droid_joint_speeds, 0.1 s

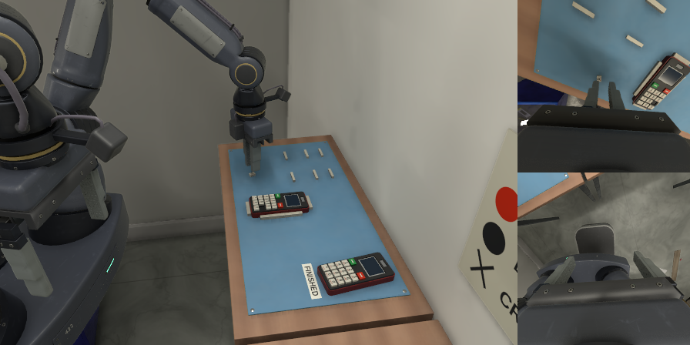R joints -15 -2 21 114 -16 80 41, 285 -119 218, 0 0 -100, 0 -100 0, 110. L joints 7 19 -11 108 -20 48 34, 405 340 43, 0 0 -100, 62 -79 1, 18. Torso joints 523. Base. Camera 559 -406 533, -15 81 -56, 99 17 -3

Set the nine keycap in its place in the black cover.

[0.00, 0.00, 0.00, 0.00, 0.00, 0.00, 0.00, 0.00, -0.02, 0.01, -0.04, 0.02, -0.03, -0.03, 0.06, 0.84, 0.000, 0.000, 0.000, 0.00]
